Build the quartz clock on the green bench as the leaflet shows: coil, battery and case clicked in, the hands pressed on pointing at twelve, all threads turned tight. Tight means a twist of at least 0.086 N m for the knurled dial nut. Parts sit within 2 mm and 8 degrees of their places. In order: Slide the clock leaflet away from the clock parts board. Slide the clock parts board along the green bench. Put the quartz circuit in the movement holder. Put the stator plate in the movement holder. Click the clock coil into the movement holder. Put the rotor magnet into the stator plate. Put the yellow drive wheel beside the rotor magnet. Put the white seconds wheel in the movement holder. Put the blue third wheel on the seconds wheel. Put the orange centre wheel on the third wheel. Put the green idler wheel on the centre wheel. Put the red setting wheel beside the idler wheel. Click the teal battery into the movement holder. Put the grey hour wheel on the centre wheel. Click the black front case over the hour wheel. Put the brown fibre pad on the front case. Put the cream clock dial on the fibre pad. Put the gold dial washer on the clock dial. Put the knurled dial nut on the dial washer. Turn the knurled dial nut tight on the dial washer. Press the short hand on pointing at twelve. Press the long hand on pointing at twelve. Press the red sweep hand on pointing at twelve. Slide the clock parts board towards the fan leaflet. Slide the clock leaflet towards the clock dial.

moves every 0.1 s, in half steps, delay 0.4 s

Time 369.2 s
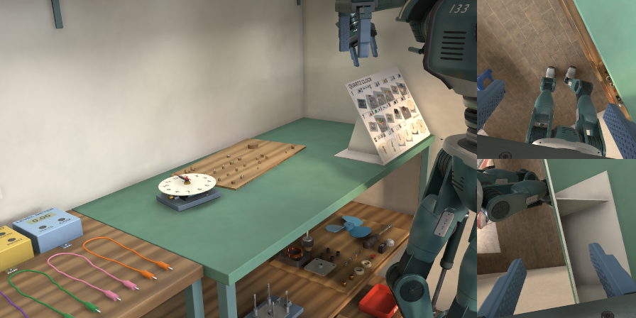C518 R613564696510583445433547558071e665508679 L559534510500600501489499599110e600490447

hold
hold
hold
R513524493499500499493
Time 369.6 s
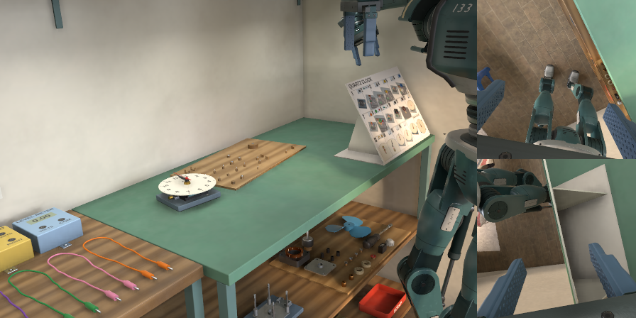C518 R615564700511583445433546557071e668508684 L563534514500600501489499599110e604490451

R522546485497500497500
R527550482496498496493
R526544487496498496493
R516540491
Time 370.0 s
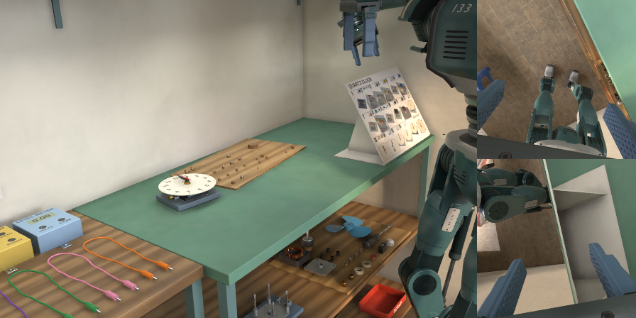C518 R615564700511583445433546557071e667508683 L562534513500600501489499599110e603490451

R506534497500500500493
R500526500
R499520501500500500493
R500516500
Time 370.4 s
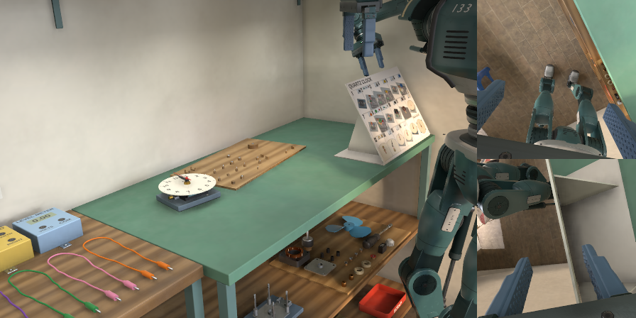C518 R621575697514581443434550555057e670509683 L562534514500600501489499599110e603490451

R500510500500500500492
hold
hold
R500500500500500500493
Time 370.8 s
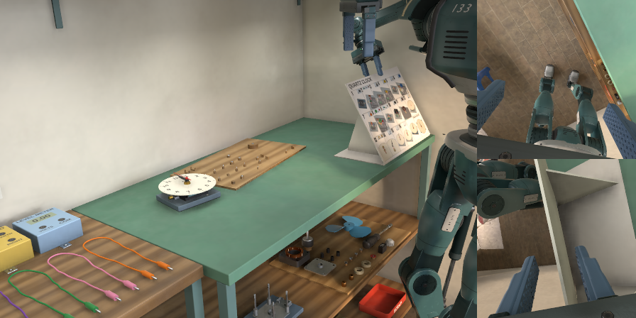C518 R621580697514581443434550555042e669511683 L562534514500600501489499599110e603490451

hold
R500500500500500500493
hold
R500500500500500500493
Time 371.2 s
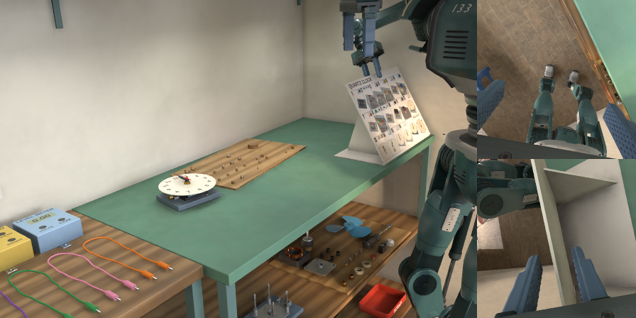C518 R621581697514581443434550555034e669511684 L562534513500600501489499599110e603490451

hold
R500500500500500500495
hold
R500500500500500500497
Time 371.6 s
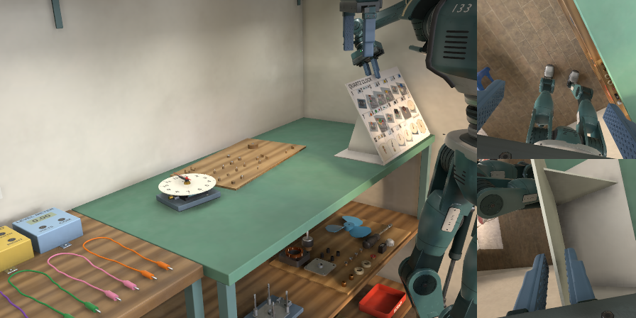C518 R621581697514581443433550555020e669511684 L562534513500600501489499599110e603490451

hold
hold
hold
R500496500500500500500
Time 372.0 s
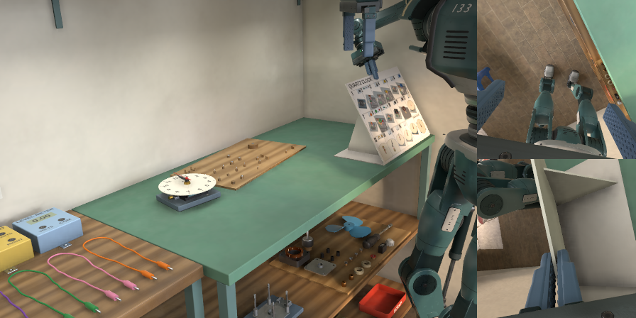C518 R621581697514581443433550555005e669511684 L562534513500600501489499599110e603490451

R499492499
R493488493
R488488487
R482492478
R478494474
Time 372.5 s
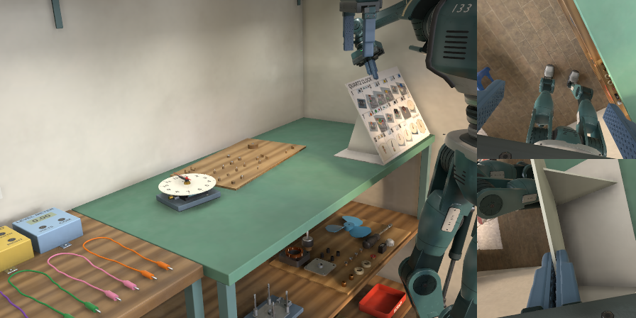C518 R621581697513581443433550556003e669511684 L562534514500600501489499599110e603490451

R470496468
R464498462499502499500
R462498456
R456498451
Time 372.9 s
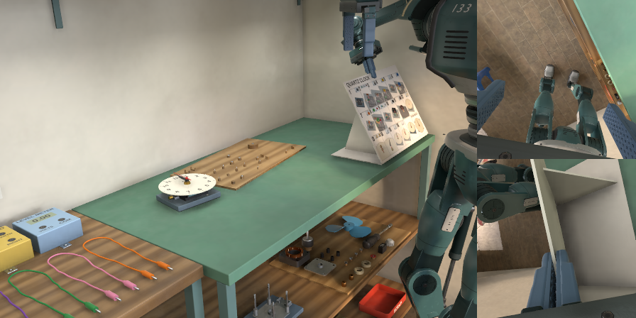C518 R618579693513581443433550556003e669510683 L562534514500600501489499599110e603490451

R449498446
R447498440
R444498437
R444498437
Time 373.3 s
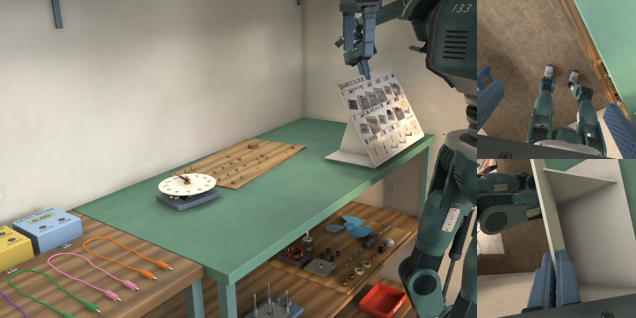C518 R610579685513581443434550556003e668510684 L562534514500600501489499599110e603490451

R443498436
R443498436
R444498437
R444498437497502500500
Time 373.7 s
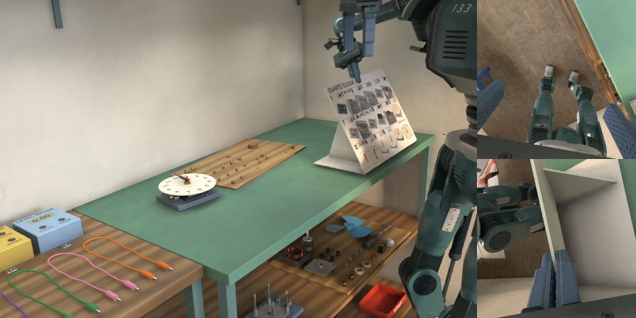C518 R598579671513581443434550556003e662512686 L562534514500600501489499599110e603490451

R443498436
R443498436
R441498437
R444498437
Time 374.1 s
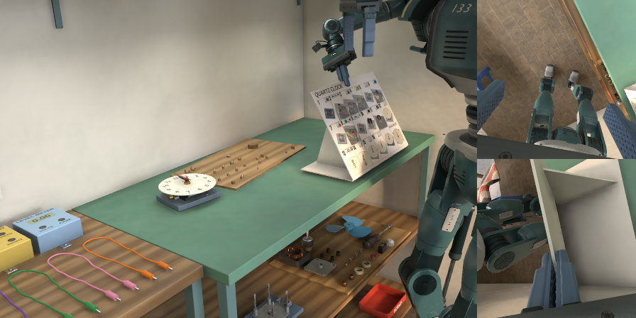C518 R586579657513581443434550556003e653515689 L562534514500600501489499599110e603490451

R444498437
R444498437500502500500
R443498436
R443498436
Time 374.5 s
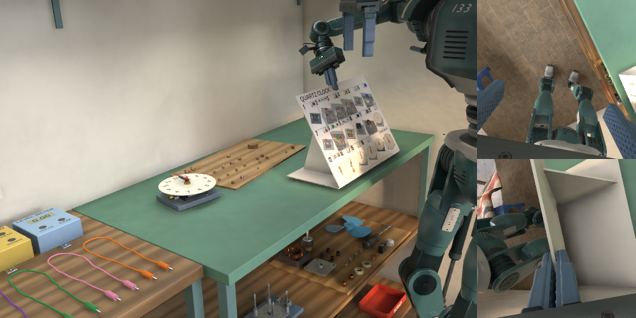C518 R574579643513581443435551557003e641520692 L562534514500600501489499599110e603490451

R443498436
R443498436
R443498439
R443498439497502500500e426518468
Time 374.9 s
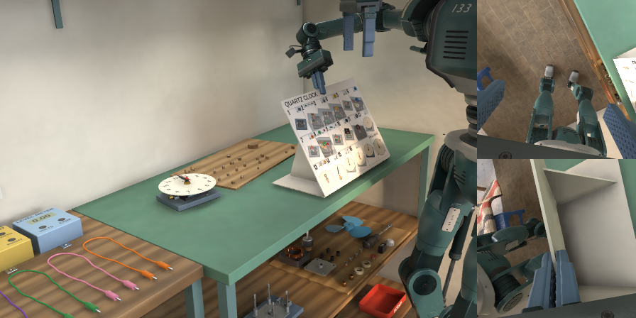C518 R561579629513581443435550557003e625526691 L562534514500600501489499599110e603490451

R444498437
R443496436
R444498435
R444498437
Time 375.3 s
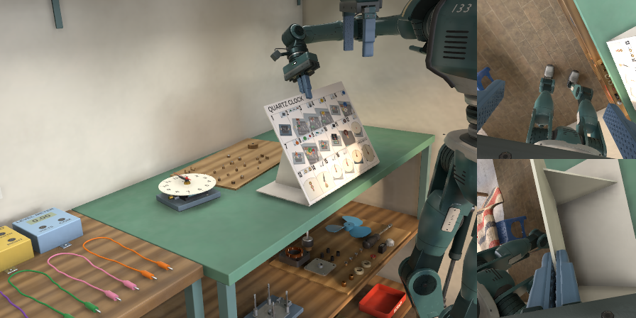C518 R550579617513581443435550557003e609533686 L562534514500600501489499599110e603490451

R444498437
R444498437
R447498440500502500500
R451498445
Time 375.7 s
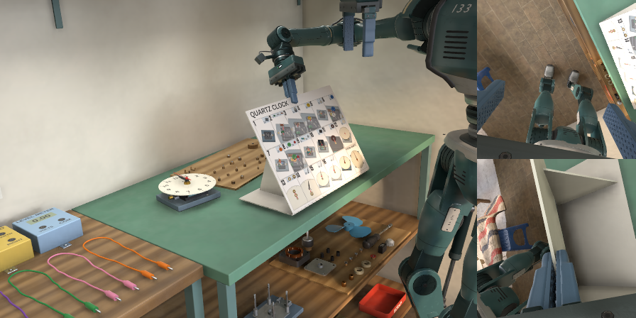C518 R536578601512581442436551557003e593537677 L562534514500600501489499599110e603490451

R455498449
R459498456e466496452
R464500462e470492457
R470498465
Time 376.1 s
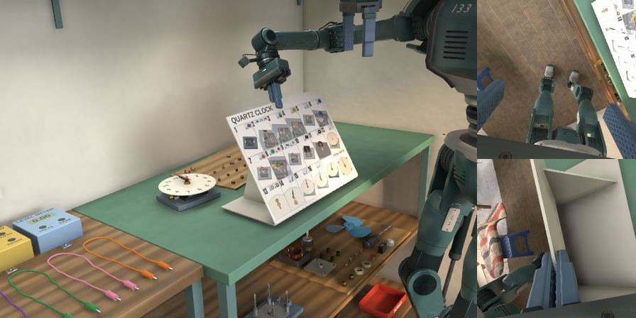C518 R524578588512581443436551558003e580539665 L562534513500600501489499599110e603490451

R475498471
R479498478
R486498485
R492498488
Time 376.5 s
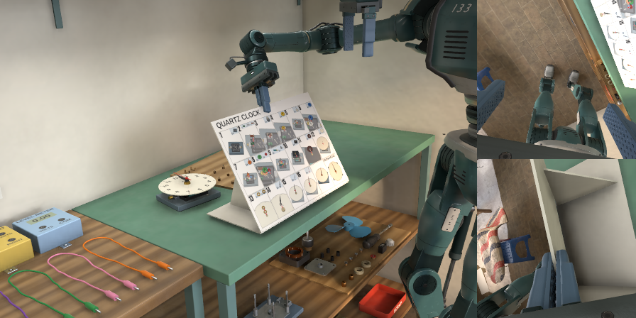C518 R516578579512581442436551558003e572539654 L562534514500600501489499599110e603489451

R495502494499502499500
R499506499
R501508501
R501506501
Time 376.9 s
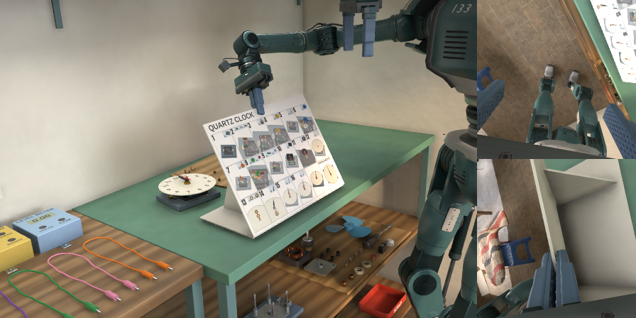C518 R512579574512581442436551558003e568539647 L562534513500600501489499599110e603490451

hold
R501500499
hold
hold
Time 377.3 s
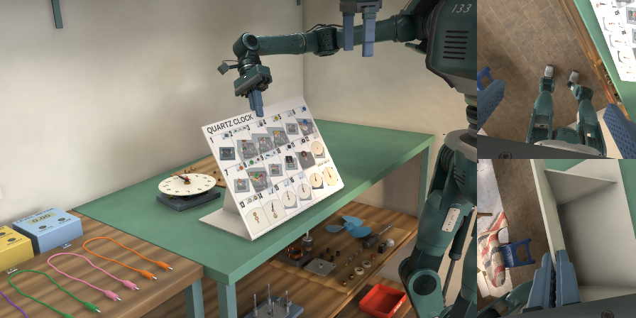C518 R511580574512581442437551558003e568539647 L562534514500600501489499599110e603490451

hold
R500500500
R500502500
R500504500
R500498500
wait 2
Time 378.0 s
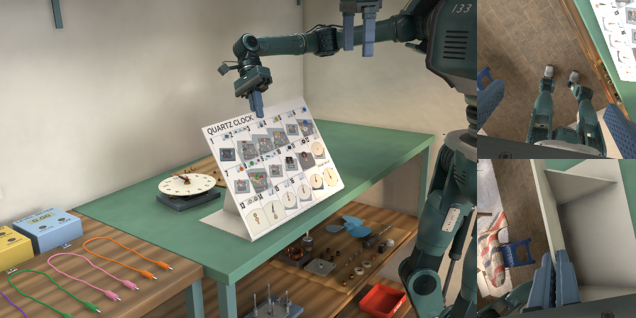C518 R511580574512581442437551558003e568540646 L562534513500600501489499599110e603490451

hold
hold
hold
hold
R500500500
R500502500500500500531
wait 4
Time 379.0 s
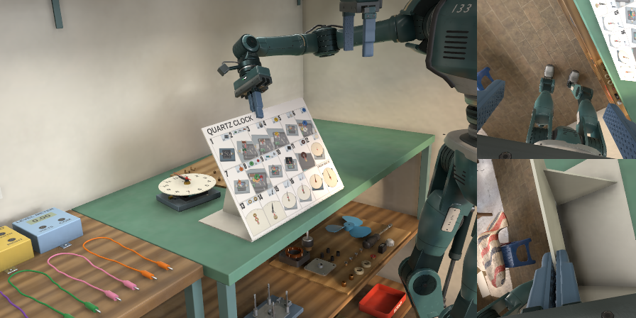C518 R511581574512581442437551558003e568540646 L562534513500600501489499599110e603490451

hold
hold
R500492506
R498482513
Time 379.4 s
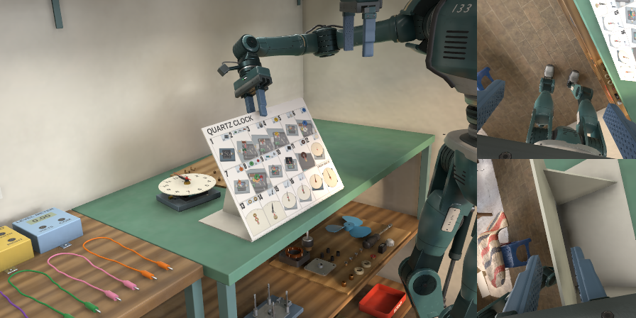C518 R511581573512581442437551558034e568540646 L562534513500600501489499599110e603490451

R495468521
R495458530500500500540
R493446539500500500540
R492440541500500500540
R494442525500500500532
